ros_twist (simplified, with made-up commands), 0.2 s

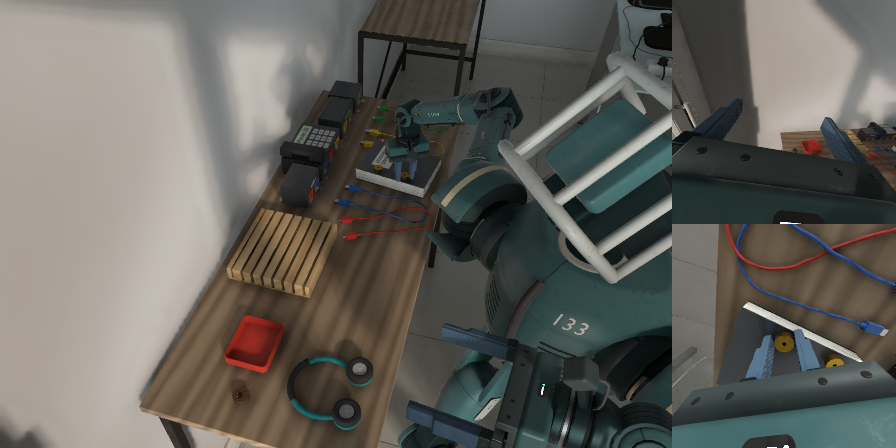R -160 -686 53, 1 0 -100, 96 -28 0, 30. L 367 67 557, 57 -82 -7, -82 -55 -17, 110. Base. Camera 614 296 1112, -34 -61 -71, -86 50 -2

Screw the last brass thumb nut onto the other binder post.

right_twist: {linear: {x: -0.002, y: 0.000, z: 0.000}, angular: {x: 0.00, y: 0.00, z: 0.13}}
right_gripper: {position: 0.030}
left_twist: {linear: {x: 0.000, y: 0.000, z: 0.000}, angular: {x: 0.00, y: 0.00, z: 0.00}}
left_gripper: {position: 0.110}
cmd_vel: {linear: {x: 0.000, y: 0.000}, angular: {z: 0.00}}
